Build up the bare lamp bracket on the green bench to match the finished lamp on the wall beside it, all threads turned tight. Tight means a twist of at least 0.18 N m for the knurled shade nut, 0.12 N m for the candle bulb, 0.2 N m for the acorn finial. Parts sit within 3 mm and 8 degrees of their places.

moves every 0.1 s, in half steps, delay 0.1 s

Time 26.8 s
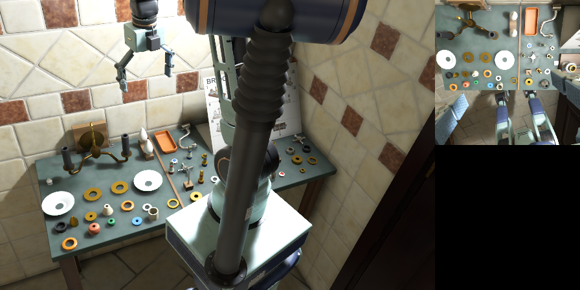C541 R464658492500600499577500564138e510557424

E514494
E541482
E573469
E594460
E596459
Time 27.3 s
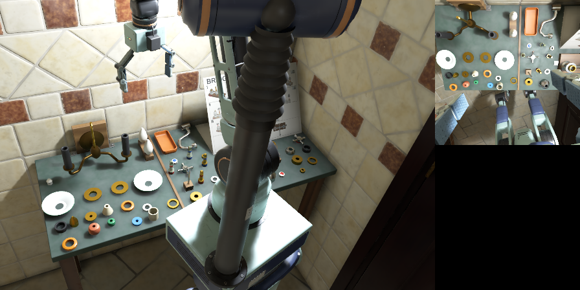C541 R464658493500600499577500564138e510557424

E577467
hold
hold
hold
hold
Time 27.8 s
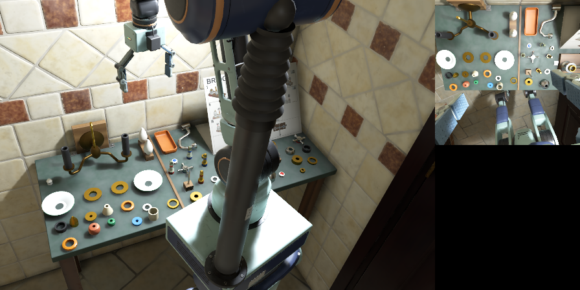C541 R464658493500600499577500564138e510557424

hold
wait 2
R493514492
R485532482
R473554471500494500500
R464572459500486500460
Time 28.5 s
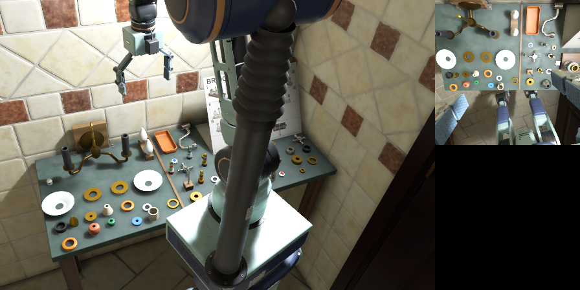C541 R462662490500600499576500565138e509558425

R457588450500482500460
R451598444500480500460
R449602443500480500460
R449600443502480501460
R449600443501480503460
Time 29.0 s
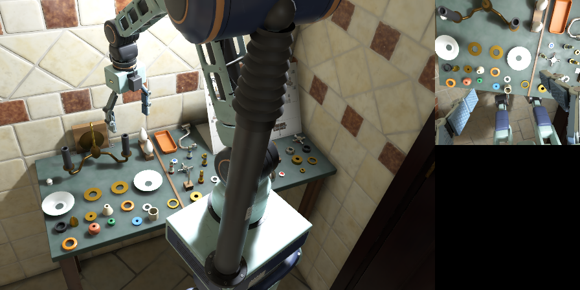C541 R450687476501600499564500577096e497563429

R450600442499480502460
R451598444499482502470
R451600444499482502500
R449600443502480501500
R451598444502480501500
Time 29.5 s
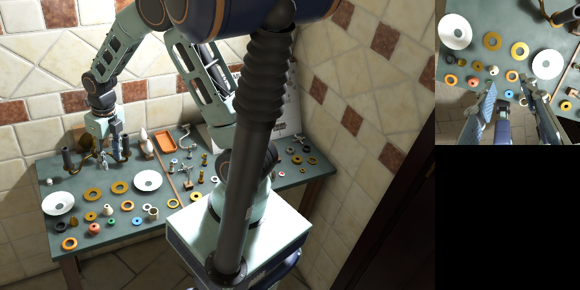C541 R436715461501600499549500587044e478576433

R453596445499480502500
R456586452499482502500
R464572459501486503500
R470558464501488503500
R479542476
